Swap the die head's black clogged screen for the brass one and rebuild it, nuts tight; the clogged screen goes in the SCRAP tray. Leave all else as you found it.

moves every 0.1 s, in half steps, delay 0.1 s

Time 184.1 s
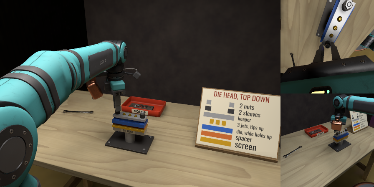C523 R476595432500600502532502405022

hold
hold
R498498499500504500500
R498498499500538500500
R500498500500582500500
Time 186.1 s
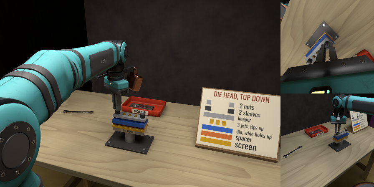C523 R476596431500600499456501590012

R501498498498644499500
R500498498498644500500
R500498498498644498500
R500498498500646498500
R499498498499644498500
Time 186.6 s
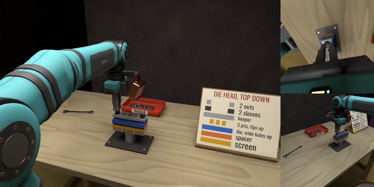C523 R476596431499600499553502585014

R499498498500612500500
hold
hold
R499498497500508500500
hold
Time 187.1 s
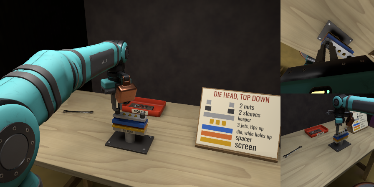C523 R476596432499600500586501550013

hold
hold
R499498497500500500510
hold
hold
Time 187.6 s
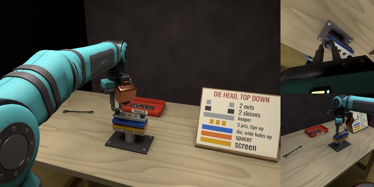C523 R476596431499600500587501549023

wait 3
R498474499500490500509
R496448502500478500500
R481422517500454500500
R465412533500430500500
R444424554500406500500
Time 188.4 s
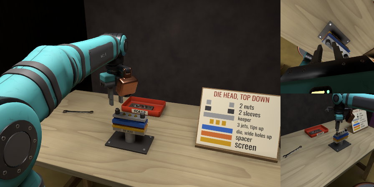C523 R473586434499600499575501566032

R430444566500392500500
R422468575500386500500
R419484575501384502500
R422496574501384502500
R425506570500384502500
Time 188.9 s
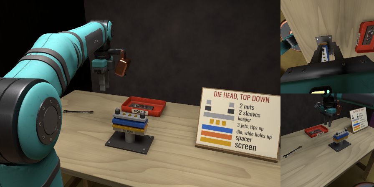C523 R459578449500600498505502600032

R429514567500384502500
R432518564500384502500
R433520564499384502500
R436524562502384501500
R437528561502384501500
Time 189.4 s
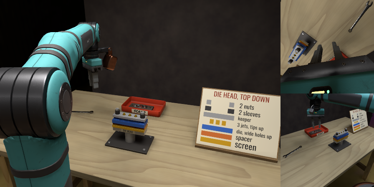C523 R444582463501600498429502571032

R438530559501384501500
R438534558501384502500
R438538559501384502500
R440542559500384500500
R439544560500384500500
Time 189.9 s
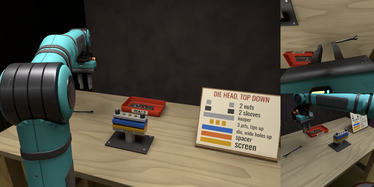C523 R432590475502600499400502495032

R439550559500386500500
R438558558502386502500
R441566556501384503500
R443576557501384503500
R447588552500386500500
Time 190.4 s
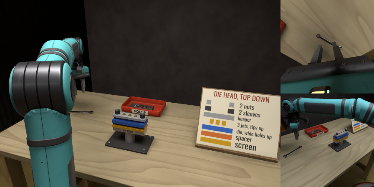C523 R419602488502600501436502423032

R453600547500392500500
R465596532500410500500
R479584519501434502500
R493552506500462502500
R498526500
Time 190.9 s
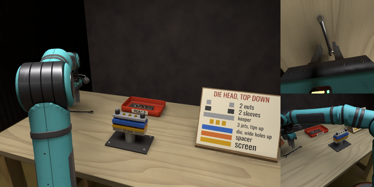C523 R412621495501600501491501400032

hold
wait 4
R502496498
R504496498
hold
hold
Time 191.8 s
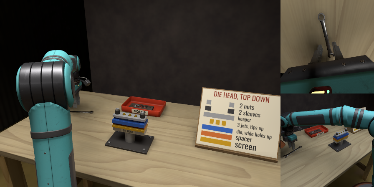C523 R412622495500600501493501400032

hold
hold
R498514500
R494530500500502500500
R494544500500504500500
R494544500
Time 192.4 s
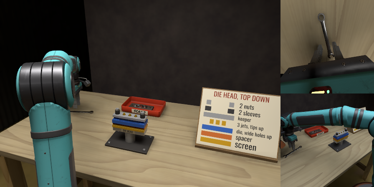C523 R412625495501600501492501400032

R498536500
R498528498
R500516498
hold
hold
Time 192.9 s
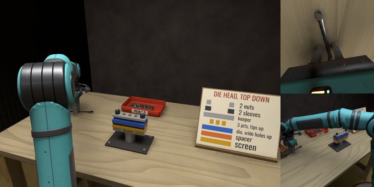C523 R411632495501600501491501400032

hold
R502498500500500500468
hold
hold
R500498498
hold
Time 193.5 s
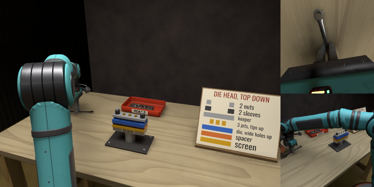C523 R411632495501600501491501400013

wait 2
R505474493500504500500
R513452485500510500500
R530424461502520500500
R547414436502530500500
R565414414500540500500
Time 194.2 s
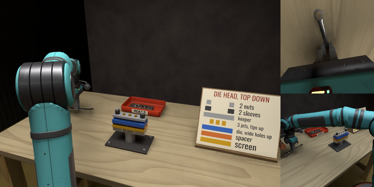C523 R415623490501600502482502402013

R574418403500546500500
R579426396500552500500
R582430394499556498500
R583436391499558498500
R584440391499560498500
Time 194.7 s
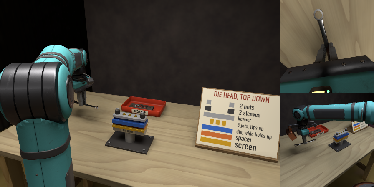C523 R431608470501600501448502415013

R585444389500562500500
R586444387500564500500
R586448386500564500500
R585450385499562499500
R587454385498560499500
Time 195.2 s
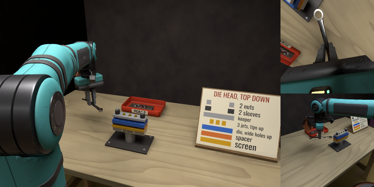C523 R448597447501600501416501446013

R588458385498560499500
R588462384498558499500
R587466385500556500500
R588474383501550498500
R586484389500546498500
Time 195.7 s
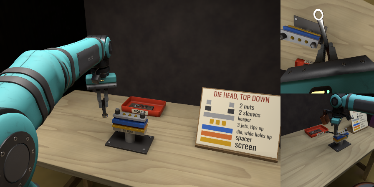C523 R466590424501600500401501484013

R574504404498536498500
R555520427498528498500
R534532455498516498500
R516534478
R506524492500502500500
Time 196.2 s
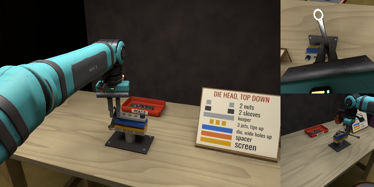C523 R477593409502600499400502504013

R502512496
hold
hold
hold
R498496502
R498498504
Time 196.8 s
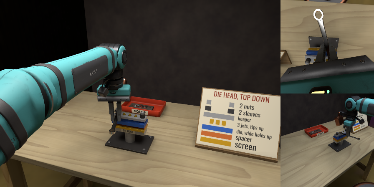C523 R477595409501600499400502504013

R496498510
R496498512
R495498516
R495498516
R497498516
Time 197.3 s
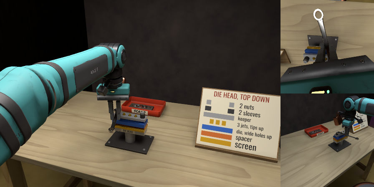C523 R476595412502600499400502504013

R496498512
hold
hold
R500496500
hold
hold
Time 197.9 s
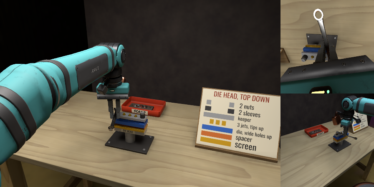C523 R476595414501600499400501504013

R488498500502516500500
R478498501502532500500
R468498504502546500500
R466498506500550500500
R465498508502552500500
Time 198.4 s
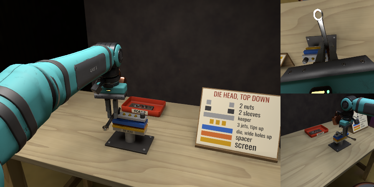C523 R472595414502600499403502524013

R466498511502552501500
R467498515503550501500
R466498518501552502500
R468498520501552502500
R467498524501552502500
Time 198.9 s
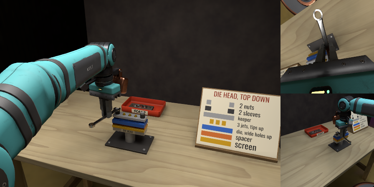C523 R467595417502600498418503557013

R469498526503550501500
R471498528504550502500
R473498530504550502500
R474498533503552503500
R478498536503552503500
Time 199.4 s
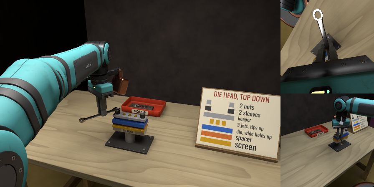C523 R462595421501600497443503582013

R480498535503550502500
R485498529503536502500
hold
R494498515
hold
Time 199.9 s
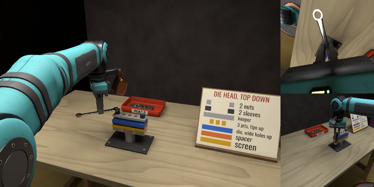C523 R460595424501600496462504593013

hold
R499498502504494501500
R502498494504490501500
R500498489504490502500
R495498485
R487498481502496501500
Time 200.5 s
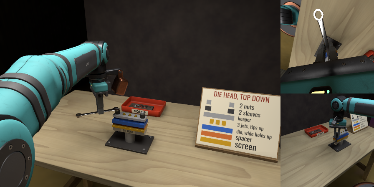C523 R460595424500600498459502591013

R479494477
R487474481500490500500
R504452486500478500500
R542436491500452500500
R579432491500426500500
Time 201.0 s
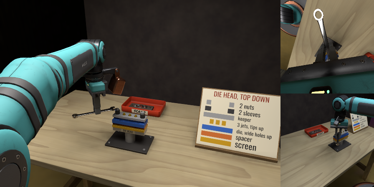C523 R458591420500600498452502588013

R605444489500406500500
R617458489500394500500
R616472487501390499500
R615482489502388499500
R611490489501388497500
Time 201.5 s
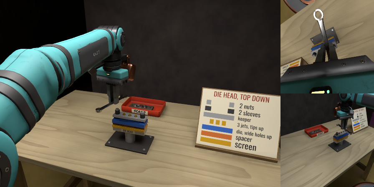C523 R479582419500600499407501537013

R610496491499388498500
R612502490500386498500
R612508488500386500500
R614516488500386500500
R619526487501388498500
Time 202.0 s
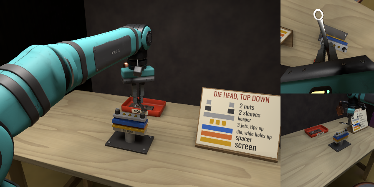C523 R502582417501600500409501459013

R611540490499396497500
R594554490500410497500
R567560492499432499500
R535556494500460500500
R514538496500482500500
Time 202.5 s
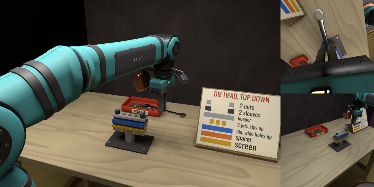C523 R522592415501600501453501412013

hold
hold
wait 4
R496498497
hold
hold
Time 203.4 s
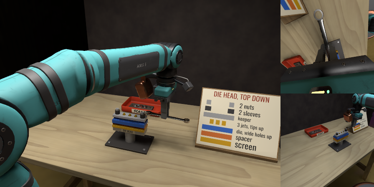C523 R523595415501600501457501410013

hold
R496496500500498500500
R492496502500496500500
R488496503
R486496502
R482496499
